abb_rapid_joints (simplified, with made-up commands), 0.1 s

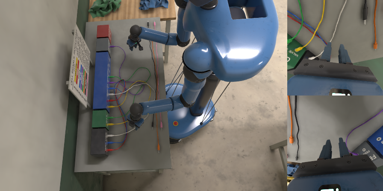R joints 6 -9 121 -6 -101 43, 403 -270 935, 17 -12 -98, 77 64 6, 26. L joints 14 -7 118 -7 -102 35, 404 327 934, 13 16 -98, -78 62 0, 27. Torso joints 771. Base. Camera 276 700 2343, 4 -38 -92, -100 4 -6
T_ROB_R: MoveAbsJ [5.7,-9.3,121.0,-5.8,-101.1,43.2], v10, fine, tool0;
T_ROB_R: g_MoveTo 26.4;
T_ROB_L: MoveAbsJ [14.4,-6.6,118.0,-7.1,-101.6,35.1], v10, fine, tool0;
T_ROB_L: g_MoveTo 26.5;
Set_torso [771.1];
Set_base [0.0,0.0,0.0];

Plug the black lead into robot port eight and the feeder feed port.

T_ROB_R: MoveAbsJ [14.4,-10.3,121.6,-6.9,-101.2,43.1], v400, fine, tool0;
T_ROB_L: MoveAbsJ [13.4,-8.8,120.1,-8.5,-102.5,43.2], v150, fine, tool0;
Set_base [-0.2,-0.1,0.0];
